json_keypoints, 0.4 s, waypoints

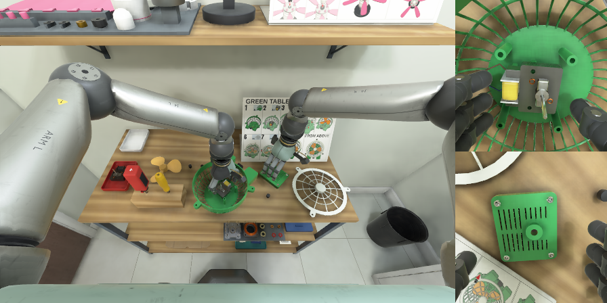R 558 -211 97, 0 1 -100, -72 70 0, 106, tips 0 -63 145, 23 61 147, 0 61 147, -23 61 147. L 487 18 73, 0 0 -100, -74 67 0, 74, tips 0 47 145, 23 -45 147, 0 -45 147, -23 -44 147. Base. Head 0 50. Camera 134 -1 699, 64 0 -77, 0 -100 0
{"right": {"points": [557.3, -211.3, 217.1, 602.6, -254.4, 97.0, 512.5, -166.7, 97.3], "thumb": [0.0, -62.7, 145.1], "index": [23.0, 60.7, 146.8], "middle": [0.0, 60.8, 146.6], "ring": [-23.0, 61.0, 146.7]}, "left": {"points": [487.2, 18.2, 192.7, 452.1, 49.5, 72.6, 522.2, -13.5, 72.7], "thumb": [0.0, 47.1, 144.9], "index": [23.0, -44.6, 146.7], "middle": [0.0, -44.8, 146.5], "ring": [-23.0, -44.5, 146.8]}, "base": [0.0, 0.0, 0.000], "head": [0.001, 0.874]}

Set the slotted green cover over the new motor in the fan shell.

{"right": {"points": [560.2, -211.8, 204.5, 606.0, -255.1, 84.5, 515.6, -167.2, 84.5], "thumb": [0.0, -62.8, 145.1], "index": [23.0, 60.6, 146.7], "middle": [0.0, 61.6, 146.4], "ring": [-23.0, 60.6, 146.6]}, "left": {"points": [481.8, 67.2, 272.9, 465.0, 100.7, 153.0, 496.9, 33.5, 152.9], "thumb": [0.0, 32.8, 143.9], "index": [23.0, -32.2, 145.8], "middle": [0.0, -32.3, 145.5], "ring": [-23.0, -32.1, 145.8]}, "base": [0.1, 0.7, 0.000], "head": [0.007, 0.870]}
